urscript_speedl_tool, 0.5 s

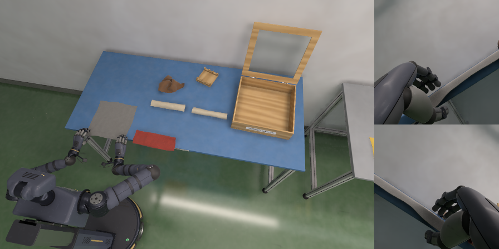R -516 1497 677, 6 50 86, 3 -86 50, 39, tips 15 20 124, 21 74 125, 4 74 125, -13 74 122, -27 76 109. L -765 1496 730, 28 50 82, -17 87 -47, 39, tips 15 -20 124, 21 -74 126, 4 -74 125, -12 -74 122, -28 -76 110. Base. Camera 2341, -3 88 47, 100 4 0

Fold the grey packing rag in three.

speedl(in_tool([-0.001, 0.050, -0.011, 0.00, 0.00, 0.00]), a=5) # right
rq_move(150) # right
set_thumb([0.000, 0.000, 0.000]) # right
set_index([0.000, 0.000, 0.000]) # right
set_middle([0.000, 0.000, 0.000]) # right
set_ring([0.000, 0.000, 0.000]) # right
set_little([0.000, 0.000, 0.000]) # right
speedl(in_tool([-0.003, -0.048, -0.010, 0.00, 0.00, 0.00]), a=5) # left
rq_move(150) # left
set_thumb([0.000, 0.000, 0.000]) # left
set_index([0.000, 0.000, 0.000]) # left
set_middle([0.000, 0.000, 0.000]) # left
set_ring([0.000, 0.000, 0.000]) # left
set_little([0.000, 0.000, 0.000]) # left
set_base([0.000, 0.000, 0.000])
